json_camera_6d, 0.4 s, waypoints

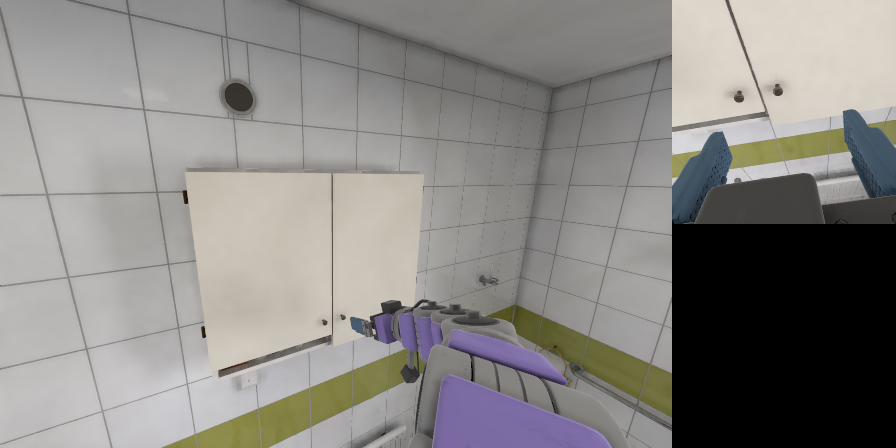R 93 241 576, -38 25 89, 91 -9 41, 94. Base. Camera 1131, 0 -98 -20
{"arm": {"position": [0.093, 0.241, 0.576], "rotation": [-0.186, -0.964, 0.189, 0.907, -0.095, 0.411], "gripper": 0.094}, "base": [0.000, 0.000, 0.000]}

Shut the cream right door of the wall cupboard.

{"done": true}
